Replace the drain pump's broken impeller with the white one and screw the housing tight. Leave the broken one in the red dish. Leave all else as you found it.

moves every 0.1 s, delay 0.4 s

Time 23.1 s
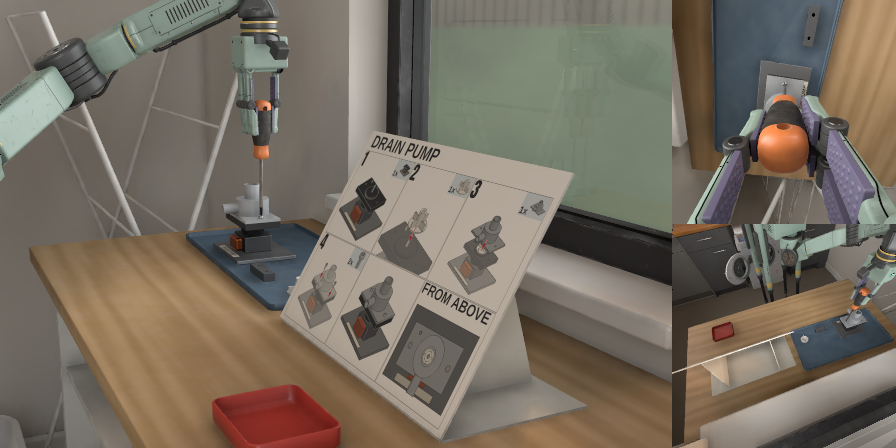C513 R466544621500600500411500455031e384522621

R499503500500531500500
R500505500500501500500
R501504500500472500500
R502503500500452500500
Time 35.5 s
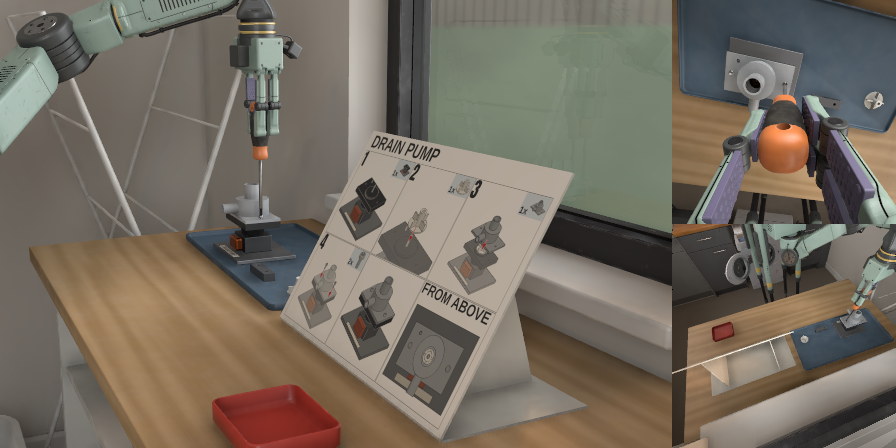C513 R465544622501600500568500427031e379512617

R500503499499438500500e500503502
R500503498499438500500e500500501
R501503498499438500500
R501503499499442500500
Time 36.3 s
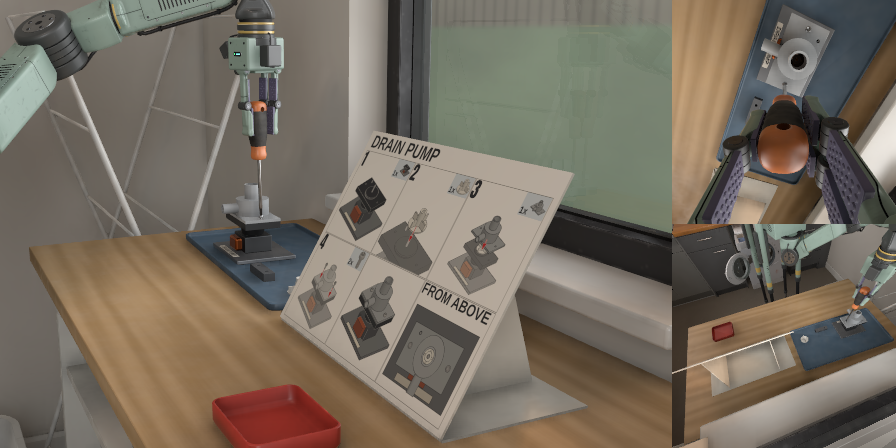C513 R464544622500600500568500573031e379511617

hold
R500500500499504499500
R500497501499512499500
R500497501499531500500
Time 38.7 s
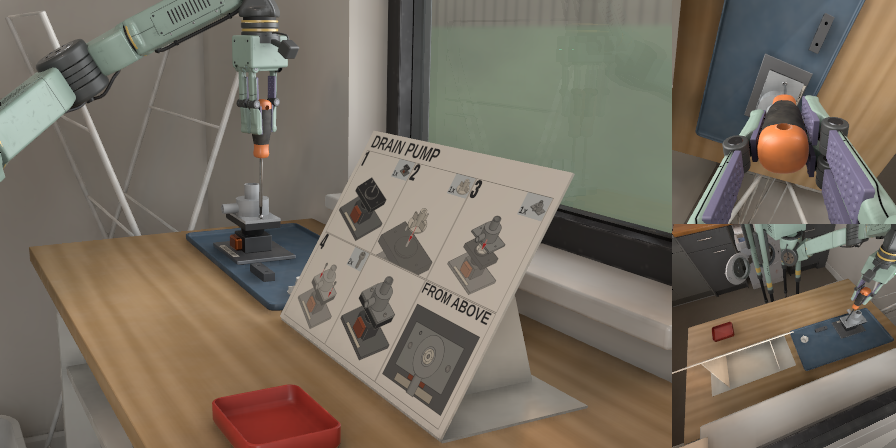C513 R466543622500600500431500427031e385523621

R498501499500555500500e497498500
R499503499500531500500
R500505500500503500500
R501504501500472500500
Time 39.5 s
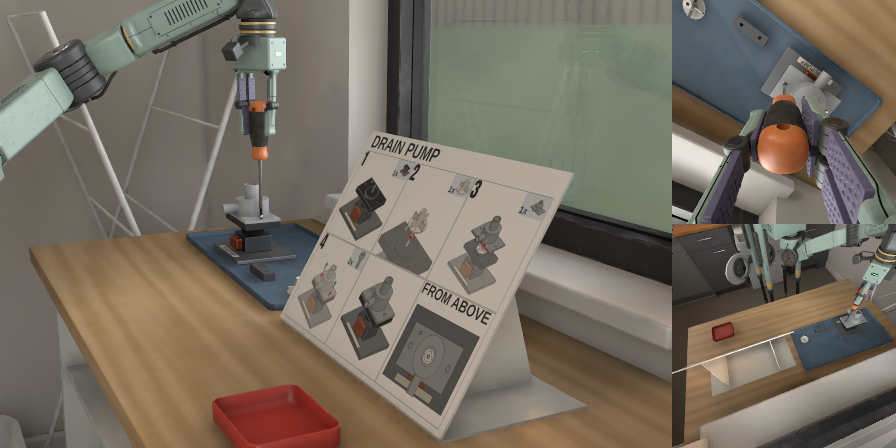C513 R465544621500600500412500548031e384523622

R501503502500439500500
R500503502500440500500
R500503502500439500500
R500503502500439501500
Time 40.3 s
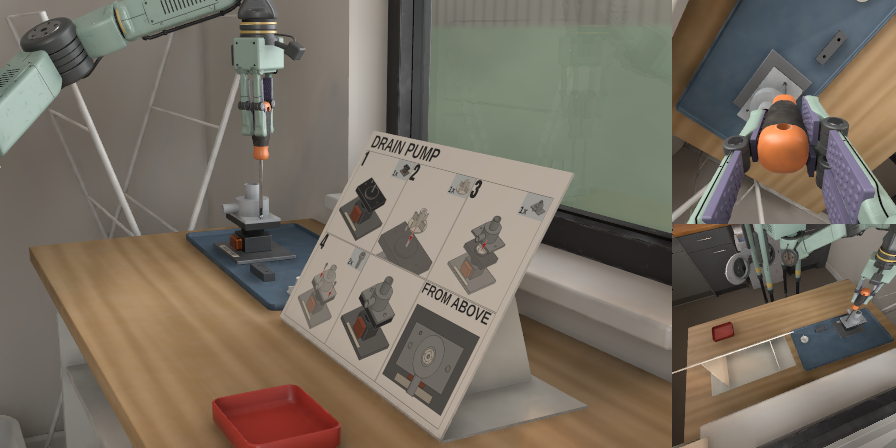C513 R466544622501600500465500406031e380514618

R499503500499439501500e499502501
R499503500499439501500
R499503499500440501500e500501501
R499503499499439500500
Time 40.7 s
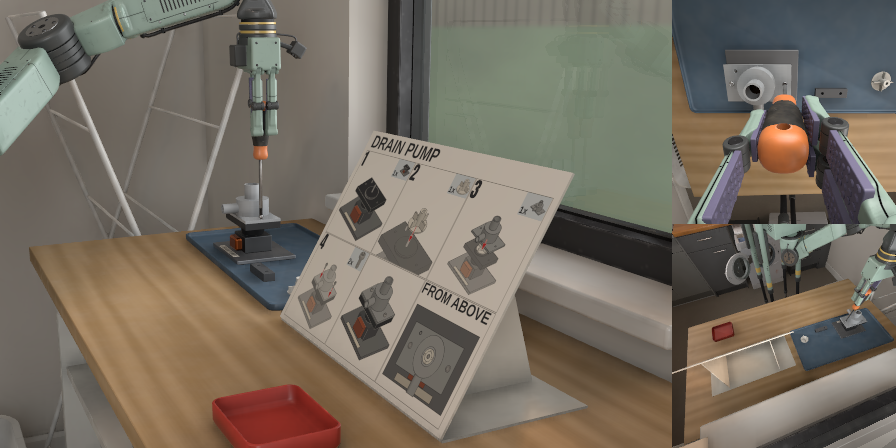C513 R465544622501600500541500409031e380512618

R500503499499439500500e500504502
R500503499499440500500e500502501
R500503499499439500500e501504502
R500503499499439500500
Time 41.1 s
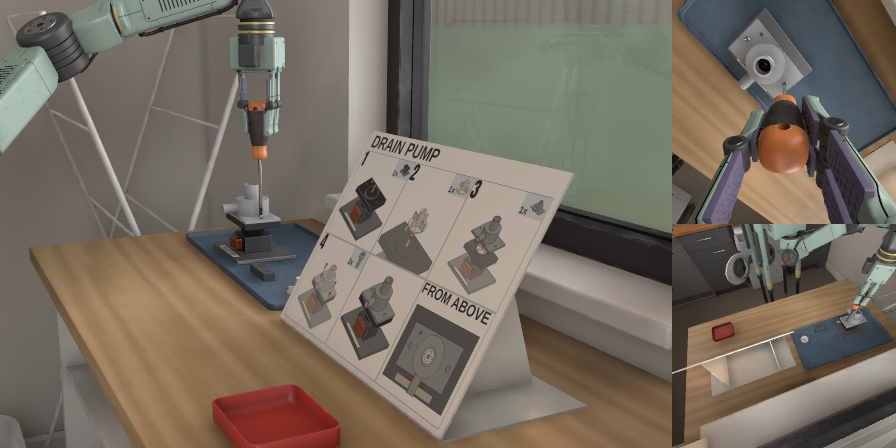C513 R465544622500600501599500484031e379512617

R501503499499442500500
R501503499500464500500
R501503499500485500500
hold
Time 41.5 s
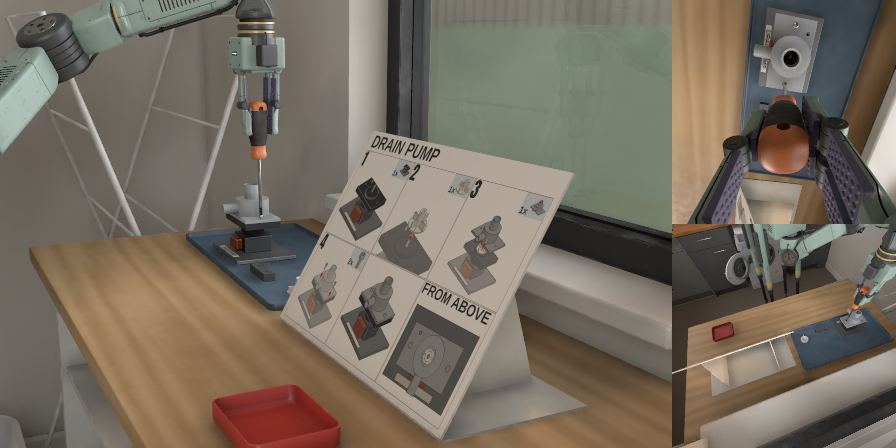C513 R464544622500600500575500566031e379512617

hold
R501500501499504500500
R500497501499512500500
R500497501500530499500e502510507
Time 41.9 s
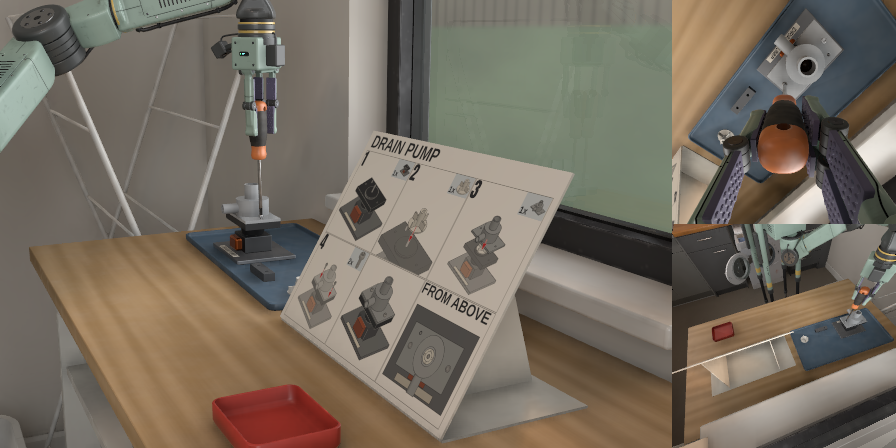C513 R464544621500600501541500591031e378509615

R499497501500549499500
R500500502500559500500
R501501502500561500500
R501500500500559500500
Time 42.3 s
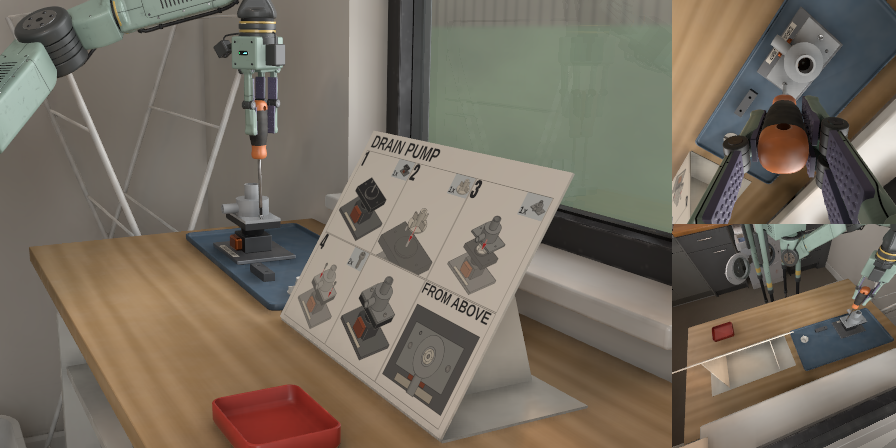C513 R465543622500600500552500585031e379509616

R501499500500559500500
R501500501501561500500
R502500501501560500500
R502500500500559500500
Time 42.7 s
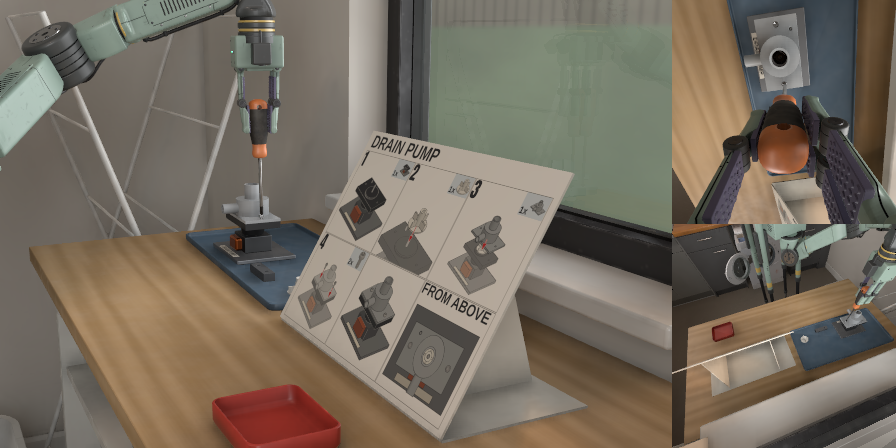C513 R465543622501600500598500519031e380515619

R501500499500560501500
R501500499500560500500e504505501
R501500499501561500500
R501500499500560500500e501499499
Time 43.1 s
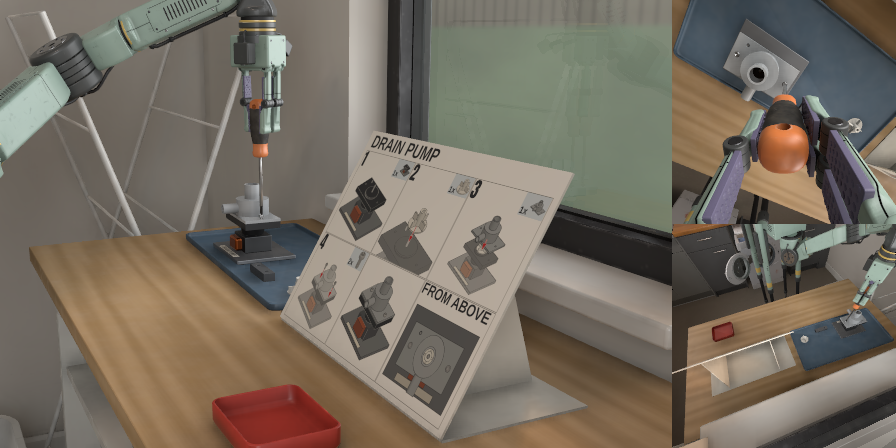C513 R465543623501600500577499436031e383520621

R501500498500559500500
R500499498500559500500e500499500
R500500498500561500500e499499500
R500500499500560500500e499497499
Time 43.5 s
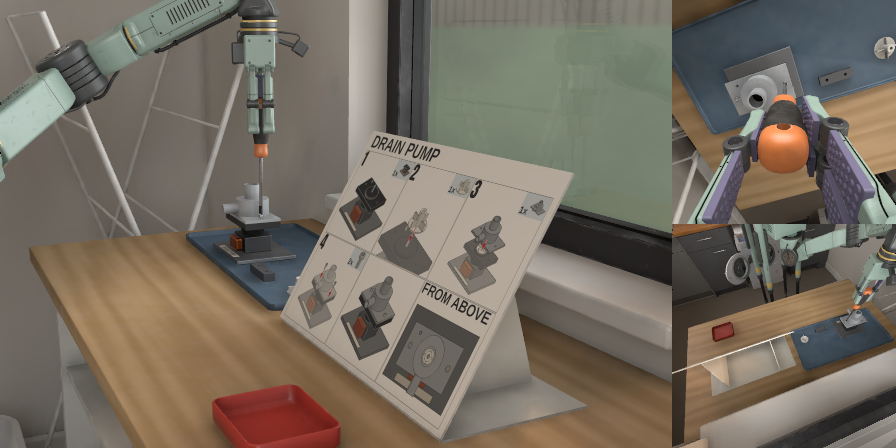C513 R466543622500600500499500400031e385523622

R499500499500561500500
R499499499500560500500e499500500
R499500499500560500500e499499500
R498500499500559500500e499498500
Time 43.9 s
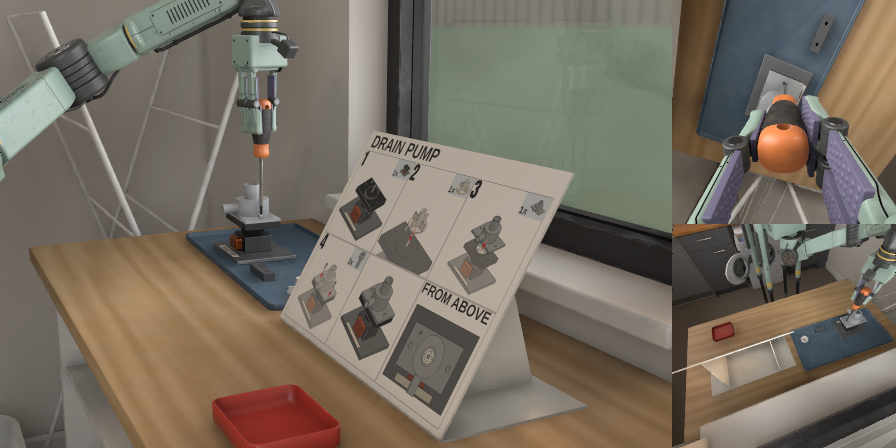C513 R466543622500600500423500436031e385522621

R498500500500556500500
R499502500500531500500e499501501
R500505500500503500500
R501505500500472500500
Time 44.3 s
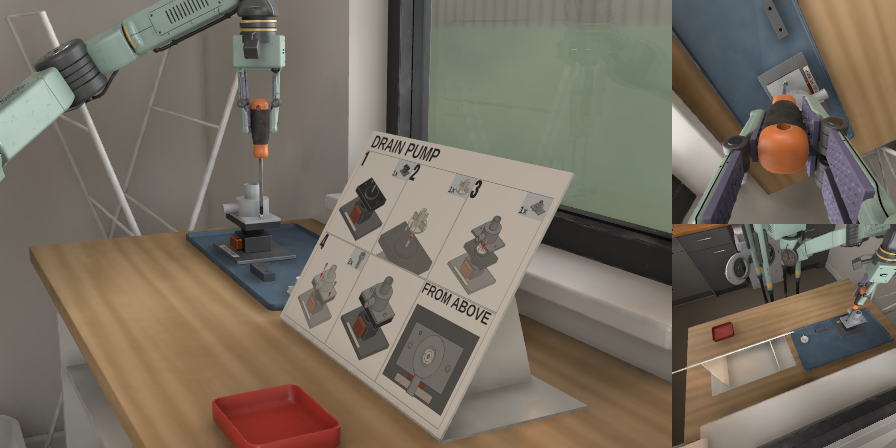C513 R465543621500600500402500519031e385522621

R502504501500451500500
R502503501500442500500
R502503501500439500500
R501503502500440500500
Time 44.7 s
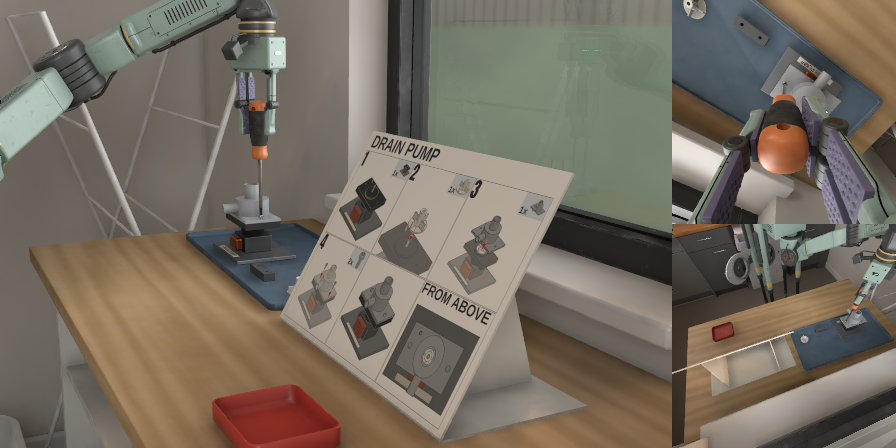C513 R465544621500600500414500551031e384523622

R501503502500439500500
R500503502500438500500
R500503502500438500500
R499503502500440500500
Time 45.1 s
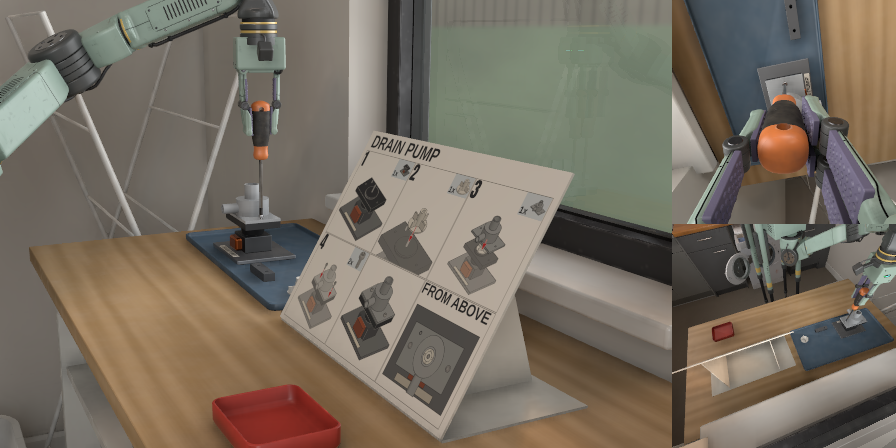C513 R465544621500600500406500467031e383519620

R499503502500440500500e497496499
R499503502500439501500e499501501
R499503501500439501500e500502501
R499503500500439501500e499502501
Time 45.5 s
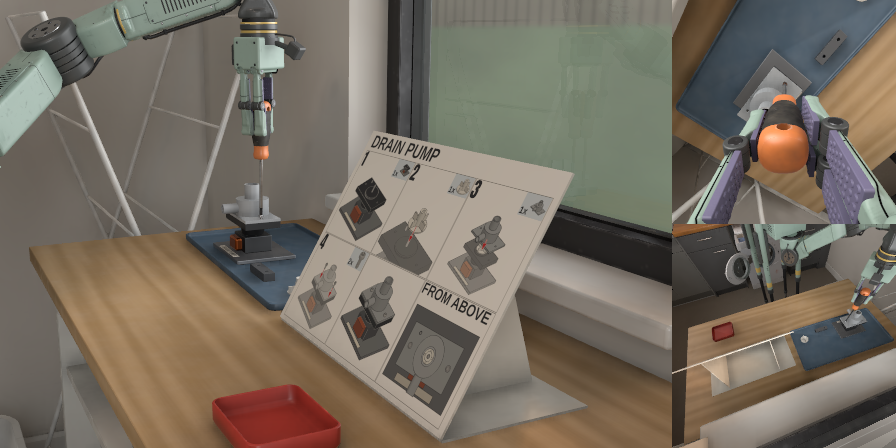C513 R466544622500600500465500406031e381514618

R499503500500438500500e499502501
R499503500499439500500
R499503500499439500500e499501501
R499503499499440501500e500501501
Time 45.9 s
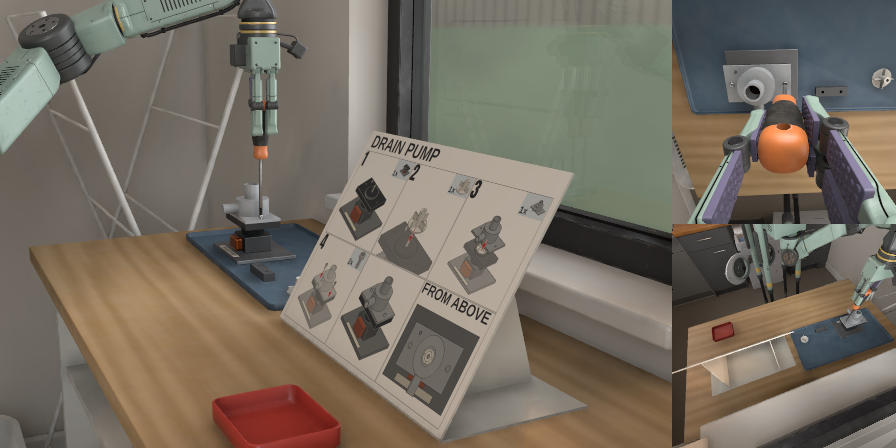C513 R465544622500600500549500413031e380512618

R500503499499438501500e501504502
R500503499499438500500e499501501
R500503499500444500500e500504502
R500503499500465500500
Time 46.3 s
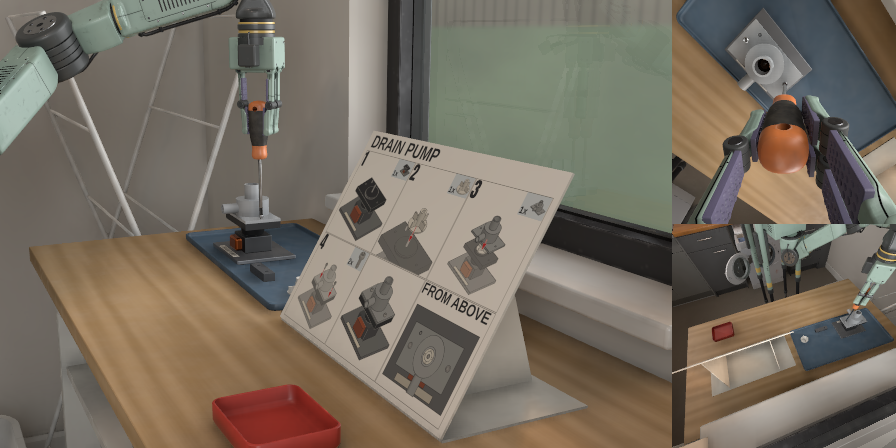C513 R465544622501600500598499482031e379512617

R501503500499486500500
hold
hold
R500499499
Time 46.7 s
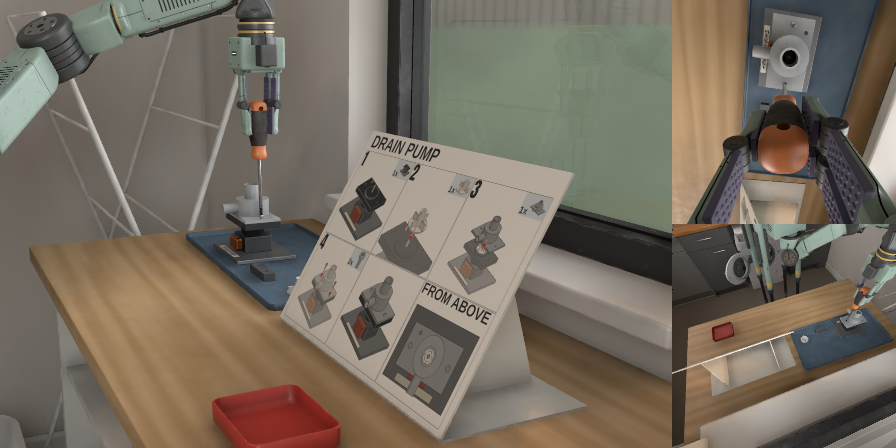C513 R464544622500600501581500559031e379512618

R500495500
R501491500500503500500
R502490501500510500500
R505493505500525500500
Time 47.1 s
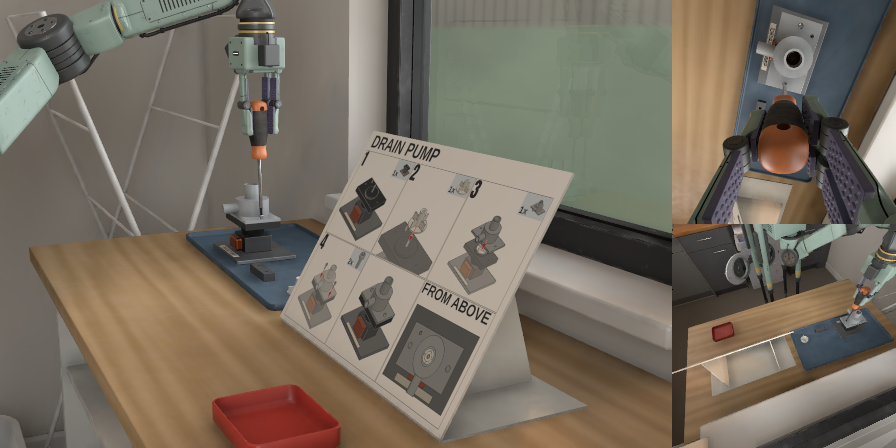C513 R464544622500600500577500564031e379512618

R507497509500539500500
R509500511500546500500
R509500510501548500500
R509499510501550500500
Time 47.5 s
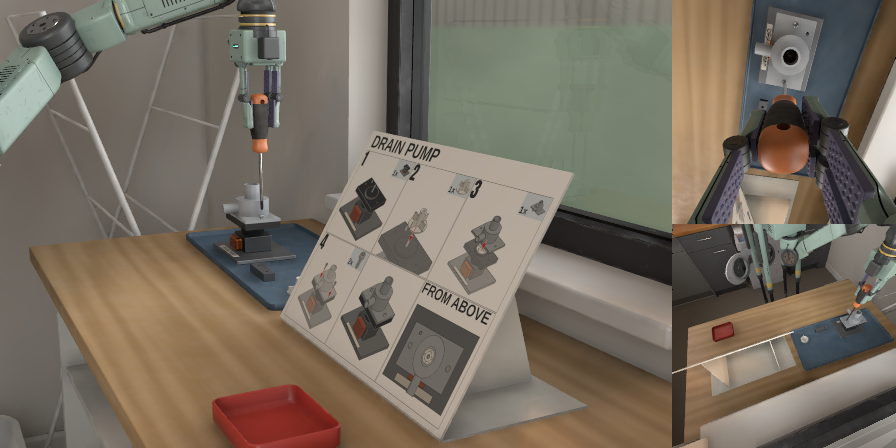C513 R465540622500600500584500555031e380512617

R509499510500549500500
R509500510500548500500
R508500510500549499500
R505499510501550499500
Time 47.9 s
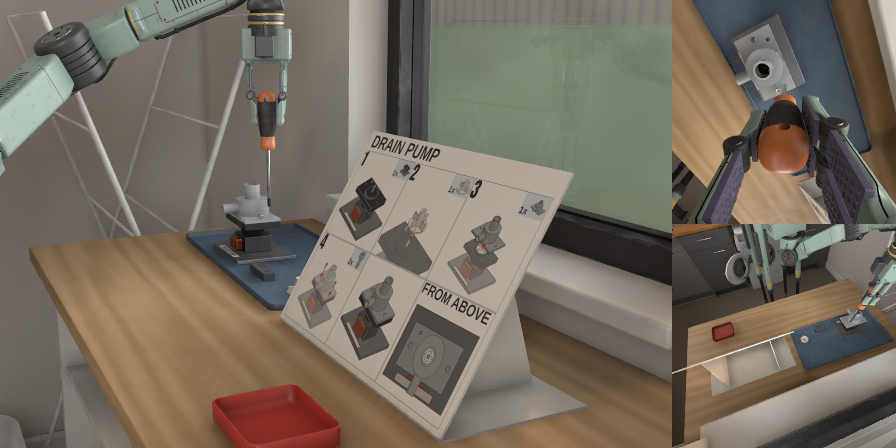C513 R469540627500600500600500490031e386515617

R501499510501549500500
R498500511500549500500
R496500511500549500500e498499501
R495500511500550500500e496497501
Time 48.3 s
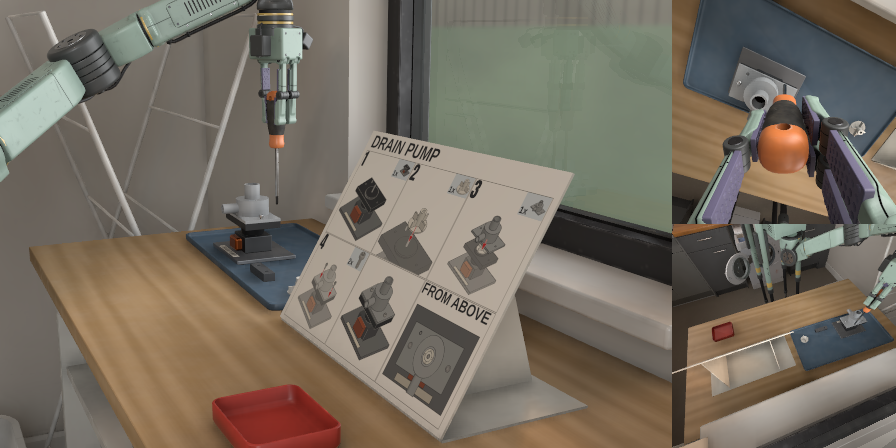C513 R472540631500600499575500434031e392518617

R495499510501549500500e496498501
R495500510500549500500e497500501
R495500511500549500500e498500501
R495500511500550500500e497500501
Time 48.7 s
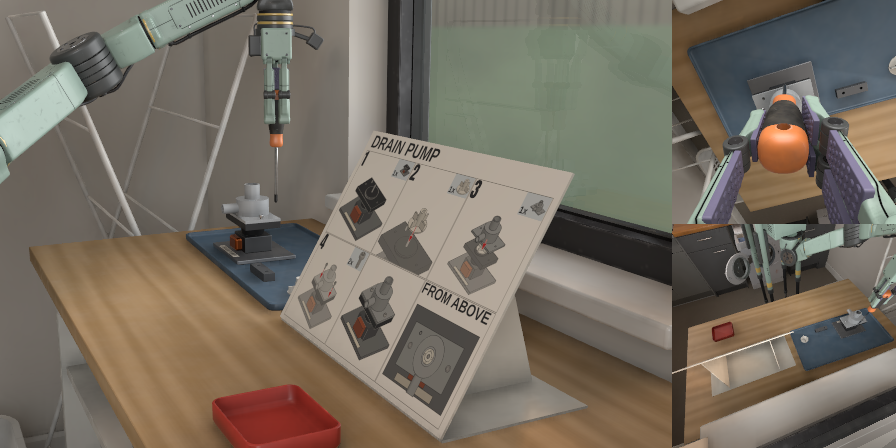C513 R471540635500600499513499401031e393519617

R494500509500549500500e496500502
R492500506500548500500e493500503
R490500503500549500500e489500504
R488500500500550500500e487500505
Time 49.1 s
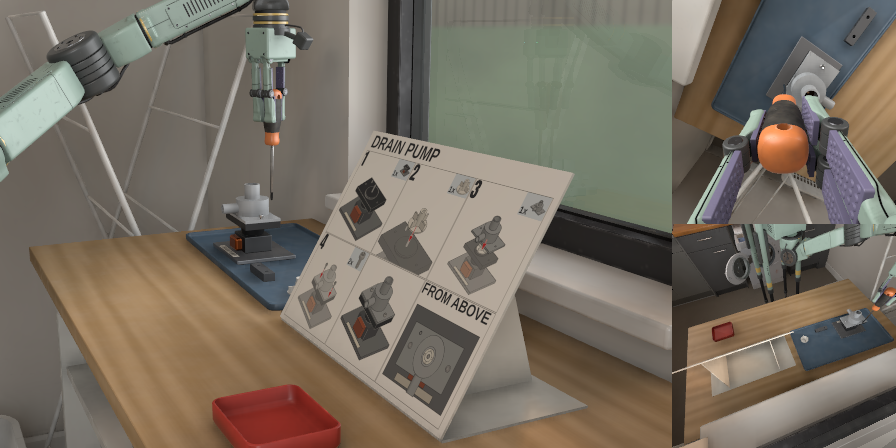C513 R469540640500600500437500422031e391519617

R487501498500549500500e486503507
R486501498500548501500e485503506
R486501499500549501500e486501505
R487500498500547500500e486501505
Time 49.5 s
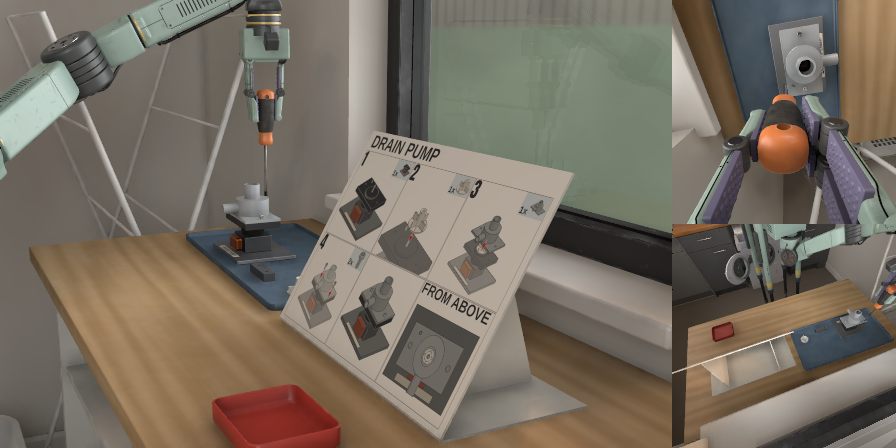C513 R466540642500600500404500474031e388519619

R489501498500543500500e487501504
R491501499500533500500e490501503
R494500499500521501500e495501502
R497500499500510501500e499501501
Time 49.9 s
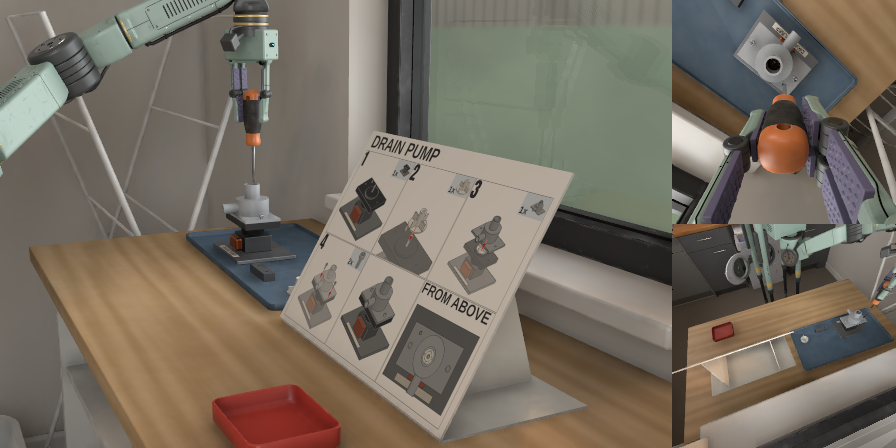C513 R459541641500600500414500550031e382520621

hold
hold
hold
R499502502
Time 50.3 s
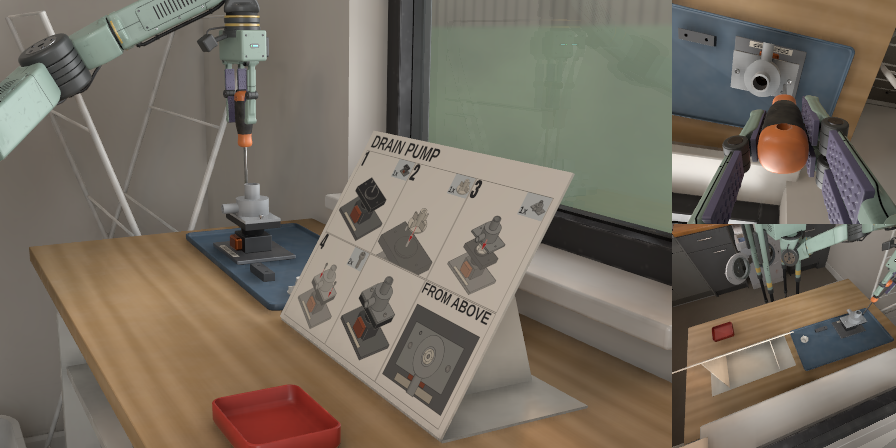C513 R456541641500600500442500581031e377520623

R498504504
R497507505499500499500
R497507504
R498506502
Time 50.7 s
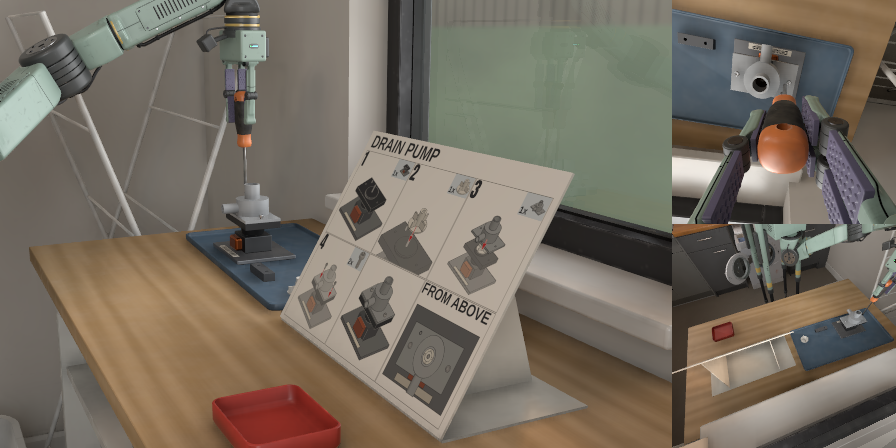C513 R456541641500600500443500582031e378520623

R500505501
R500504500
R501503500500496500500
R501504500500477500500
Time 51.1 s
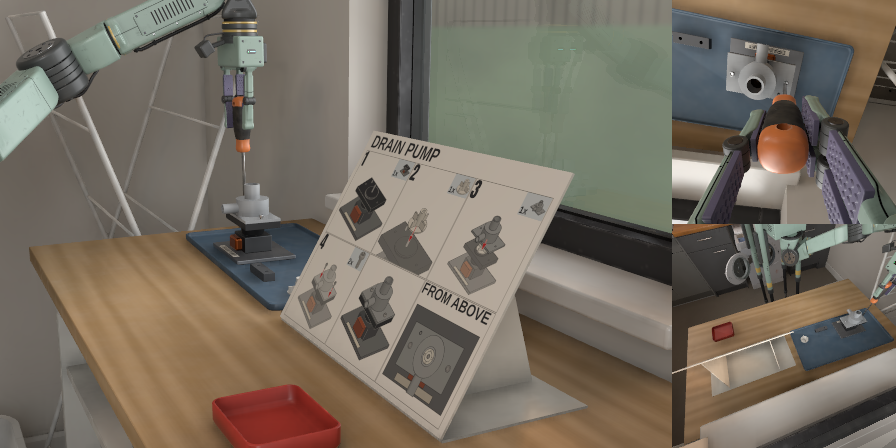C513 R455544642501600499443501582031e376522624

R502504500500455500500
R502504501499443500500
R502503501499441500500
R502503501500441500500
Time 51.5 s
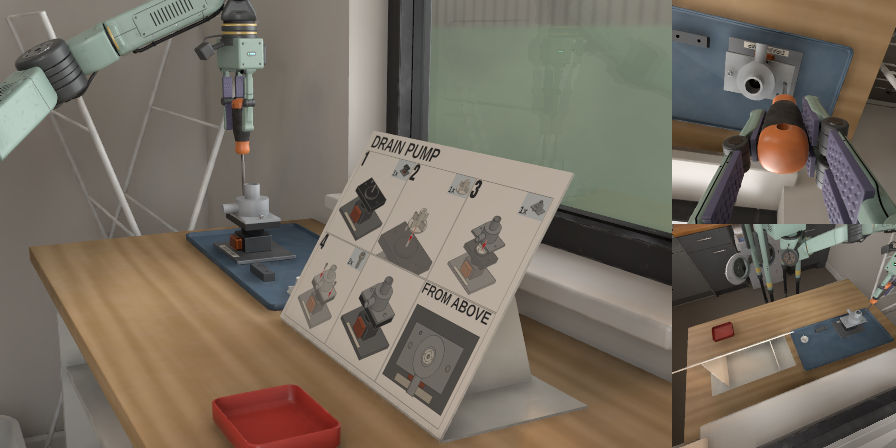C513 R455544642500600500439500579031e375522624

R502503501500441500500
R501503502500442500500e496490495
R501503502500442500500
R501502501500441500500
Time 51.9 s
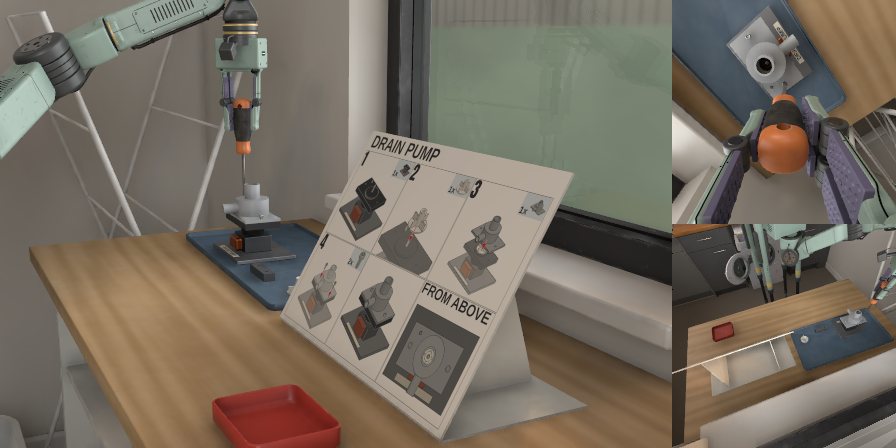C513 R455544643500600500401500511031e375520623

R500502501500440500500
R500502502500442500500
R500502502500442500500e499498499
R500502502500442500500
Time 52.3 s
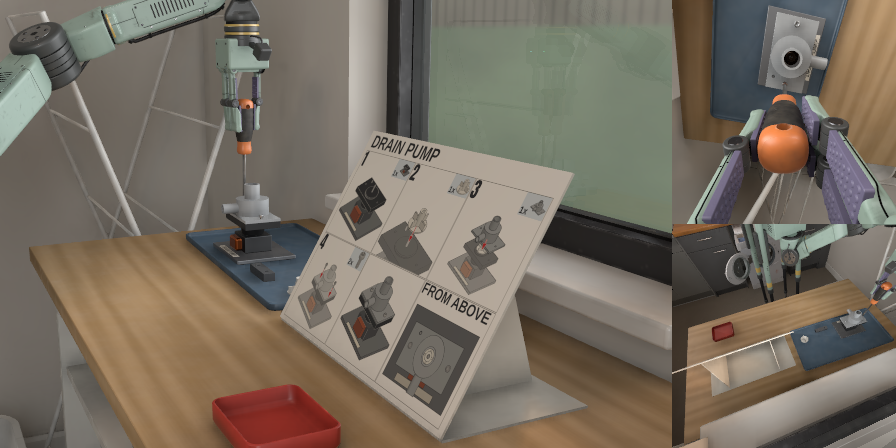C513 R456545643500600500426500433031e374516621

R499502501500441500500e499503502
R499502501500442500500
R499502501500441500500e497500500
R498502501499442500500e497502502
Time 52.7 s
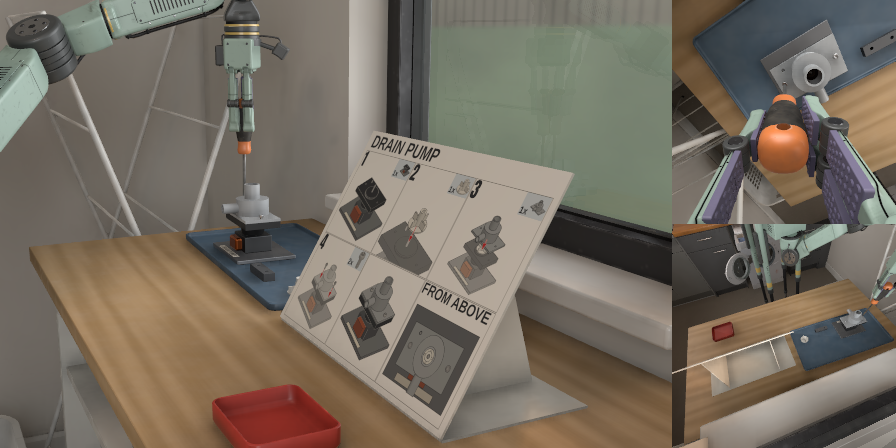C513 R456545643500600500502500400031e374512619

R498502500500442500500
R499502500500442500500e498503502
R499502499500442500500
R499502499499442500500e499501501
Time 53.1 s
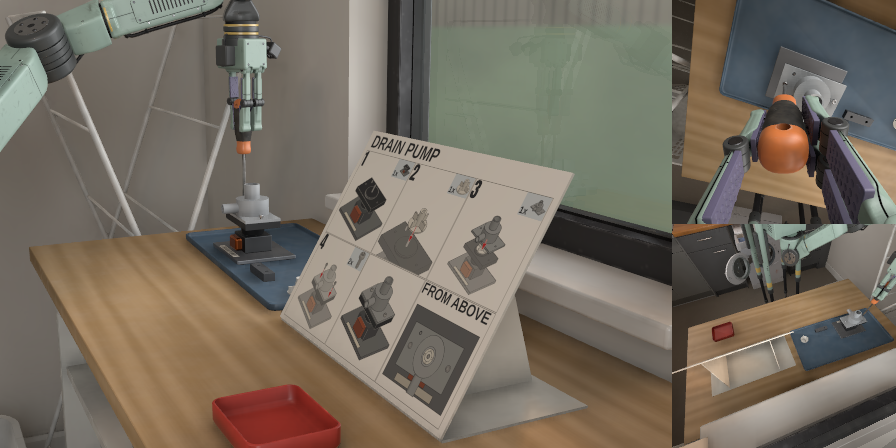C513 R455545644500600500576500435031e373512619

R499502499500441500500e498502501
R500502499500443500500
R500502499499442500500e500502501
R500502499499441500500
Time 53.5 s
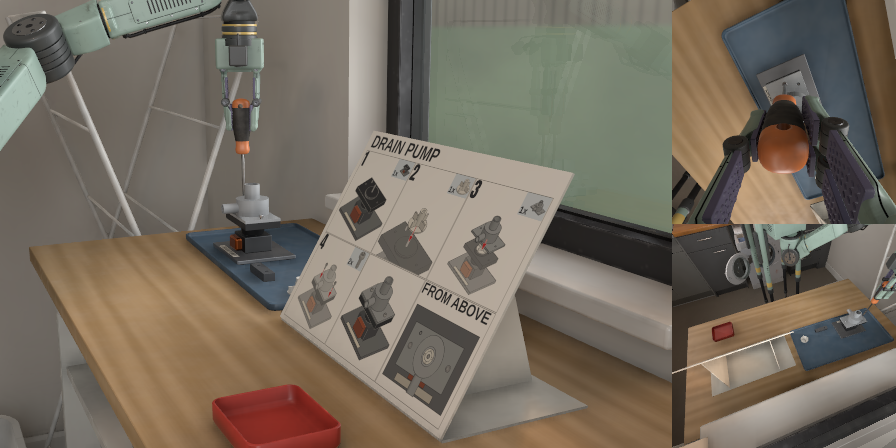C513 R455545644500600500599500515031e373512619

R501502499500446500500
R501502499500465500500
hold
hold
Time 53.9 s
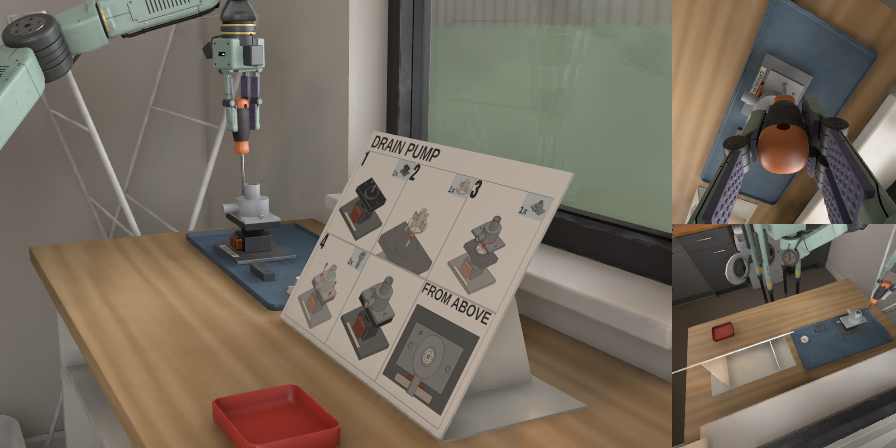C513 R454545643500600500554500584031e372512619

hold
R500499500500504500500
R500497500500512500500
R500497501500531500500
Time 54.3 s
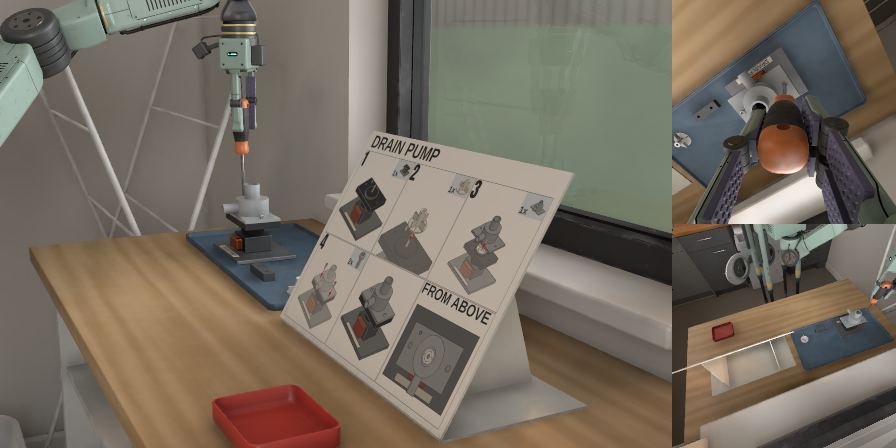C513 R454545643500600500516500599031e372510618

R500498501500549500500
R501499502500558500500
R501500501500559500500
R501500501500561500500
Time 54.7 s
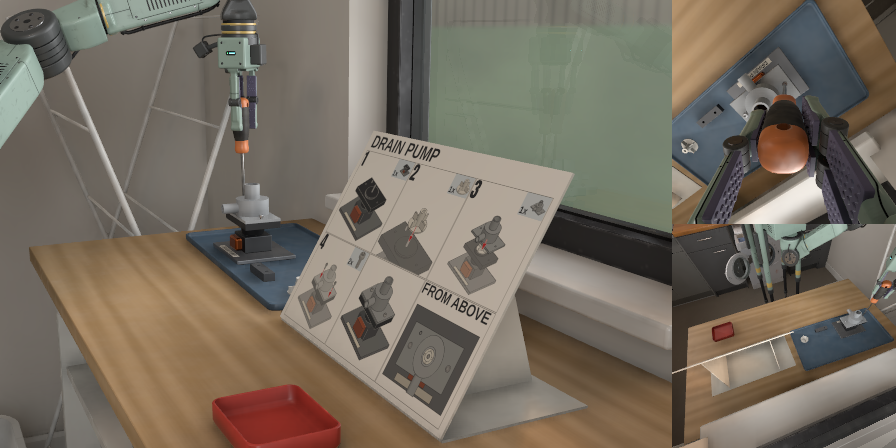C513 R454544643500600500529500596031e372510618

R501500501501561500500
R501500501501560500500
R501500500500560500500e505512506
R501499500500561500500
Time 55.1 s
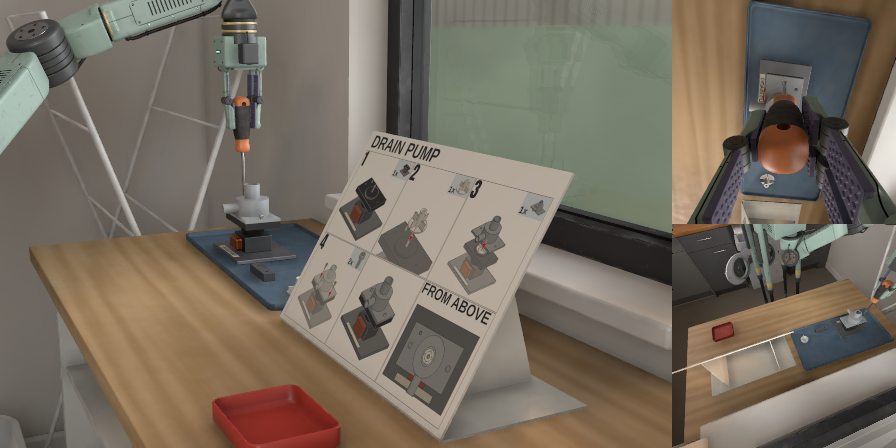C513 R455544643500600500590500543031e373514620

R501500500500560500500
R501500500500561500500
R501500500500560500500
R502500500501561500500
